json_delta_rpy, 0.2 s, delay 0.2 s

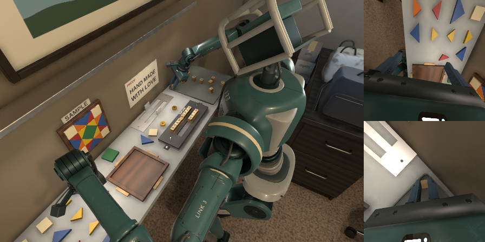R 532 -258 35, 38 17 -91, 82 -52 24, 17. L 335 484 164, 1 0 -100, 99 -16 1, 110. Base. Camera -19 585 802, 35 -59 -73, -87 -50 -1

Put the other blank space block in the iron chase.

{"right": {"position": {"x": -8.9, "y": 7.0, "z": 20.0}, "rotation": {"roll": -0.1, "pitch": 1.1, "yaw": 2.0}, "grip": 0.08}}
